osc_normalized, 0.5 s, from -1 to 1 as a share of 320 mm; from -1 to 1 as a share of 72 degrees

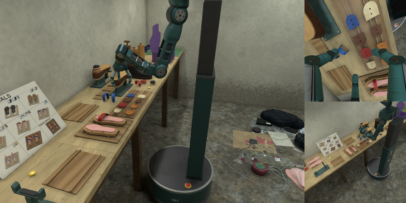R 427 81 960, 7 -6 -100, -52 85 -9, 94, tips 0 -55 153, 48 28 152, -48 28 152. Base. Camera -80 1336 1465, 20 -88 -44, -97 -22 0

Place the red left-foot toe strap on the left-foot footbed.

[-0.033, -0.423, 0.056, -0.066, -0.086, -0.330, -0.29, 0.000, 0.000, 0.000, 0.000, 0.000, 0.000, 0.000, 0.000, 0.000, 0.000, 0.000, 0.000]
